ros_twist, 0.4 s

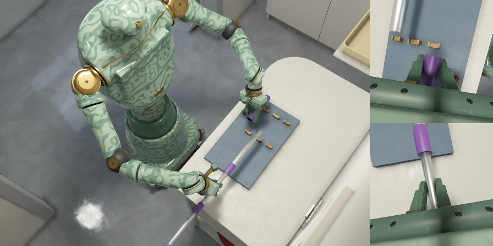R 611 -151 933, 17 47 -87, 98 5 22, 18. L 528 182 912, 30 -40 -86, -95 -5 -31, 30. Base. Camera 947 -492 2503, -35 26 -90, 74 67 -9

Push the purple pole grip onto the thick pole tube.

right_twist: {linear: {x: 0.000, y: 0.000, z: 0.000}, angular: {x: 0.00, y: 0.00, z: 0.00}}
right_gripper: {position: 0.000}
left_twist: {linear: {x: 0.138, y: -0.021, z: 0.026}, angular: {x: 0.00, y: -0.25, z: 0.01}}
left_gripper: {position: 0.000}
cmd_vel: {linear: {x: 0.000, y: 0.000}, angular: {z: 0.000}}
